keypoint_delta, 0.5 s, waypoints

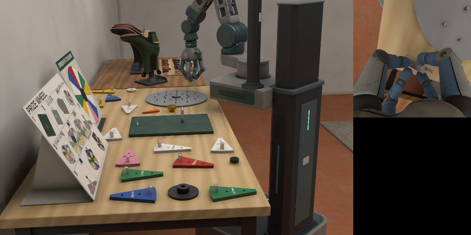R 68 488 2237, 2 100 1, -92 2 39, 26, tips 0 -18 153, 28 0 157, 0 27 157, -12 0 151. Base. Camera 552, -1 30 95, 100 3 0

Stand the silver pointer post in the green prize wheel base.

R564516527381485453412464438t500500500i484500493m500484493r501500500 B500500500
